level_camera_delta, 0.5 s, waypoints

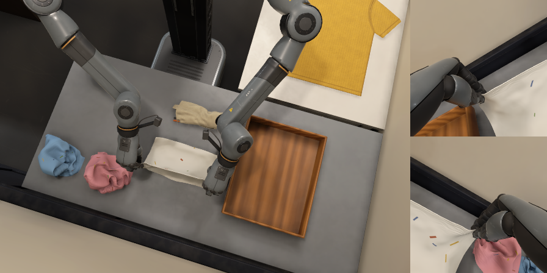R -221 1014 118, 11 97 -22, -30 -18 -94, 0, tips 15 43 124, 24 51 125, 6 51 126, -13 48 121. L 5 1017 52, -21 97 -12, 29 18 94, 0, tips 14 -41 124, 24 -49 124, 6 -52 126, -13 -48 121. Base. Camera 1165, 0 98 20, 100 0 0

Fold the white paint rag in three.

R501518503498500500500t506529487i498483493m500489494r500500500 L501518503498500501500t506470487i498516493m500512494r500500500 B500500500
